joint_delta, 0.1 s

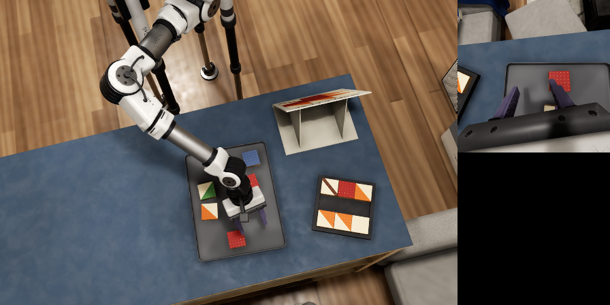R joints 70 107 -118 103 -107 39 58, 800 -230 71, 50 -9 -86, -21 -98 -2, 61. Torso joints 669. Base. Camera 1032 -360 1433, -32 14 -94, 58 81 -7

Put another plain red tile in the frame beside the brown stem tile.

R522480491492416517610500
